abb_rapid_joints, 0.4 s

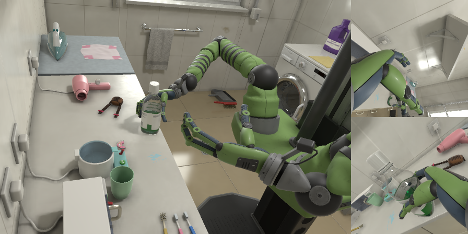R joints 96 71 75 143 5 -25 -28, 520 -239 78, 41 83 -37, 90 -44 1, 82, tips 14 -3 147, 23 94 144, 6 95 144. L joints 22 6 4 128 91 66 -40, 520 174 375, -2 -99 15, -98 5 18, 118, tips 15 27 141, 23 -110 144, 6 -110 144. Torso joints 464. Camera 822 614 704, -35 -75 -56, -94 32 15
T_ROB_R: MoveAbsJ [95.6,70.9,74.6,143.3,5.0,-25.3,-27.8], vmax, fine, tool0;
T_ROB_R: g_MoveTo 82.0;
T_ROB_R: Set_thumb [14.3,-2.7,146.6];
T_ROB_R: Set_index [22.8,93.9,144.2];
T_ROB_R: Set_middle [6.0,94.6,144.4];
T_ROB_L: MoveAbsJ [21.6,5.9,3.6,128.4,91.1,65.5,-40.4], vmax, fine, tool0;
T_ROB_L: g_MoveTo 118.1;
T_ROB_L: Set_thumb [15.1,27.5,140.9];
T_ROB_L: Set_index [23.2,-110.2,143.8];
T_ROB_L: Set_middle [6.1,-110.3,143.7];
Set_torso [464.2];

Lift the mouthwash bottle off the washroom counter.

T_ROB_R: MoveAbsJ [95.3,69.2,76.0,143.8,6.4,-25.5,-26.8], vmax, fine, tool0;
T_ROB_R: g_MoveTo 66.5;
T_ROB_R: Set_thumb [16.3,20.3,149.6];
T_ROB_R: Set_index [21.3,68.3,141.1];
T_ROB_R: Set_middle [5.5,78.5,141.9];
T_ROB_L: MoveAbsJ [20.2,9.6,4.8,122.7,84.4,68.7,-42.1], vmax, fine, tool0;
T_ROB_L: g_MoveTo 94.0;
T_ROB_L: Set_thumb [15.2,13.7,145.7];
T_ROB_L: Set_index [23.1,-92.7,143.9];
T_ROB_L: Set_middle [6.1,-92.5,143.7];
